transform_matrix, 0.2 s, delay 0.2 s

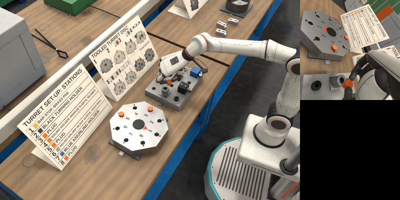R 640 48 127, 15 -17 -97, 77 64 1, 9, tips 25 44 154, 26 86 156, 9 64 89, -15 60 80, -31 59 73. Base. Camera 329 1000 1223, 25 -57 -78, -92 -40 -1
matrix: -0.626 0.765 0.151 0.640 0.746 0.643 -0.169 0.048 -0.227 0.007 -0.974 0.127; gripper: 0.009; thumb: 0.025 0.044 0.154; index: 0.026 0.086 0.156; middle: 0.009 0.064 0.089; ring: -0.015 0.060 0.080; little: -0.031 0.059 0.073
base: 0.000 0.000 0.000

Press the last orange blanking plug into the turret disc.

matrix: -0.665 0.729 0.162 0.639 0.711 0.684 -0.160 0.149 -0.227 0.009 -0.974 0.131; gripper: 0.000; thumb: 0.025 0.052 0.151; index: 0.027 0.076 0.152; ring: -0.014 0.060 0.080; little: -0.030 0.059 0.073
